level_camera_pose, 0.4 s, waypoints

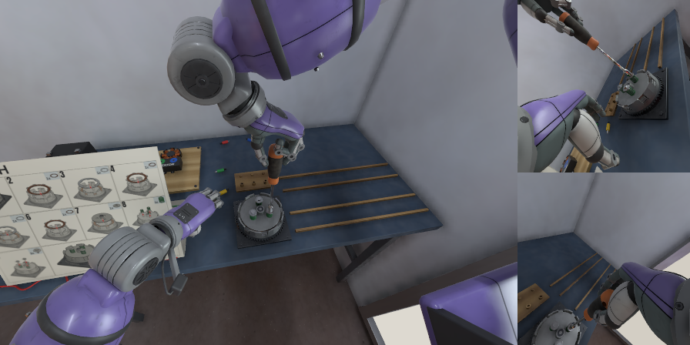R 33 268 284, 0 100 1, 94 -1 33, 24, tips 15 28 124, 24 67 125, 6 66 125, -10 43 56. L -135 444 250, -8 91 41, -58 29 -76, 70, tips 15 -4 125, 21 -89 125, 4 -89 125, -12 -90 122. Base. Camera 538, 0 74 68, 100 0 0
R508567321500600501594499533024t500500500i500500500m500500500r500500500 L466611312492591541442529424070t500500500i500500500m500500500r500500500 B500500500

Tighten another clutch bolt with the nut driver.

R508567321500600501592499539027t500498500i499501500m500502500r500499500 Lt500499500m500499500 B501500500
